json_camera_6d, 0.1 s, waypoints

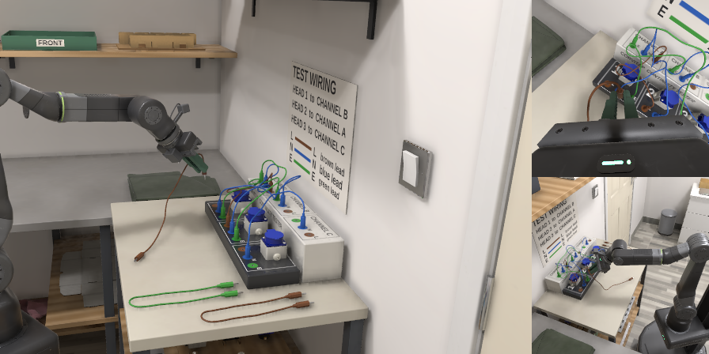R -177 -26 1548, 52 60 60, 78 -5 -63, 11. Base. Camera 636, 4 -95 -31
{"arm": {"position": [-0.177, -0.026, 1.548], "rotation": [0.349, -0.798, 0.491, 0.777, -0.046, -0.628], "gripper": 0.011}, "base": [0.000, 0.000, 0.000]}

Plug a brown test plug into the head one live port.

{"arm": {"position": [-0.167, -0.023, 1.576], "rotation": [0.376, -0.816, 0.438, 0.767, 0.009, -0.641], "gripper": 0.000}, "base": [0.001, -0.001, 0.000]}
